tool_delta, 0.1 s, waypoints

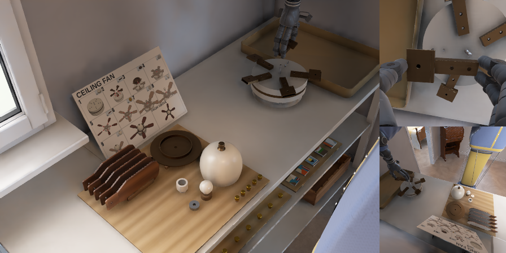R 379 988 1616, 0 100 1, -54 1 -84, 117, tips 0 -71 177, 15 69 178, -15 69 178. Base. Camera 1996, -2 66 75, 100 3 0

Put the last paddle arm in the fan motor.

R505459546499500505485t500510501i500492501m500493501 B500500500
